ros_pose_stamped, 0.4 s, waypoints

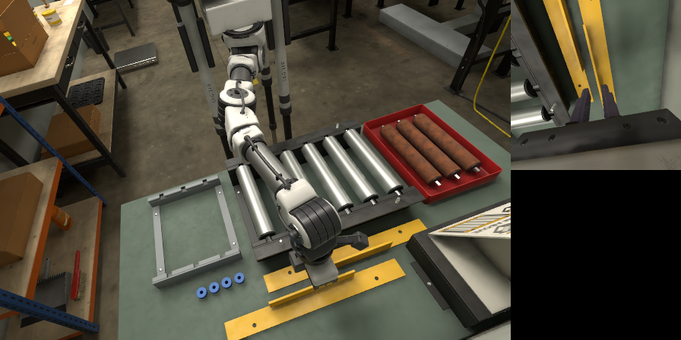R 936 -73 142, -1 0 -100, 100 1 -1, 20. Base. Camera 1137 -170 768, -65 8 -76, 28 95 -15
pose: {position: {x: 0.9358, y: -0.0730, z: 0.1420}, orientation: {x: -0.703, y: -0.711, z: 0.003, w: 0.002}}
gripper: {position: 0.0205}
base: {forward: 0.0000, left: 0.0000, turn_left: 0.000}

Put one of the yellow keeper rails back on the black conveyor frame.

pose: {position: {x: 0.9358, y: -0.0719, z: 0.0790}, orientation: {x: -0.703, y: -0.711, z: -0.001, w: 0.000}}
